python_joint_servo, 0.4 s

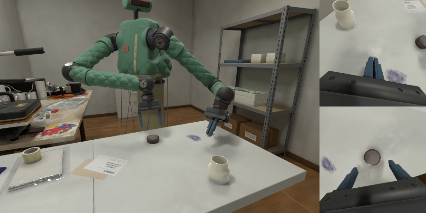R joints 67 -6 -98 91 -123 76 -115, 538 393 819, 13 18 -97, 59 -80 -7, 89. L joints -33 40 35 111 -111 63 -36, 490 687 803, 59 -21 -78, -35 -94 -2, 3. Torso joints 750. Camera 1238 801 1134, -86 -44 -26, -45 89 -2
right.servo_j([1.163, -0.112, -1.715, 1.586, -2.150, 1.329, -1.999])
right.gripper.move(0.089)
left.servo_j([-0.575, 0.694, 0.611, 1.937, -1.930, 1.091, -0.625])
left.gripper.move(0.003)
torso.move(0.750)

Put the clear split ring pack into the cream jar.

right.servo_j([1.183, -0.180, -1.741, 1.448, -2.001, 1.364, -2.292])
left.servo_j([-0.378, 0.702, 0.577, 1.781, -1.848, 0.995, -0.693])
left.gripper.move(0.006)
